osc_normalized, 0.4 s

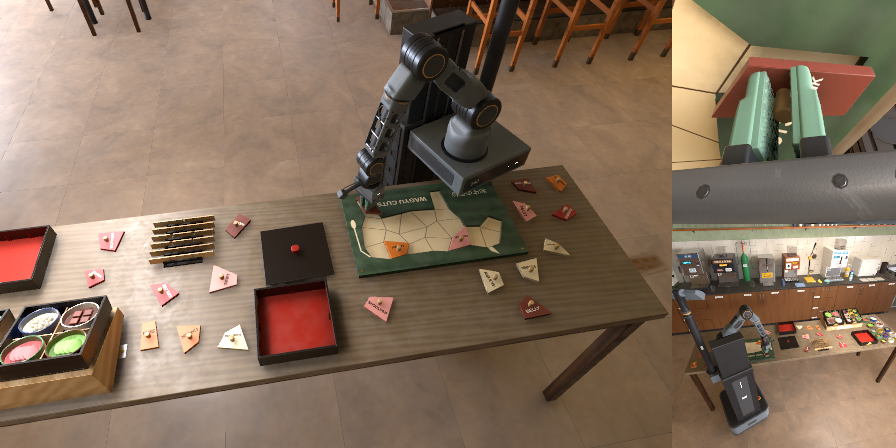R 24 -360 38, 0 0 -100, -99 -14 0, 13. Base. Camera 843 -962 1148, -55 32 -77, 51 86 0

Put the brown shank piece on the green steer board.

[0.011, -0.009, -0.028, -0.055, 0.089, -0.027, 1.00, 0.000, 0.000, 0.000]
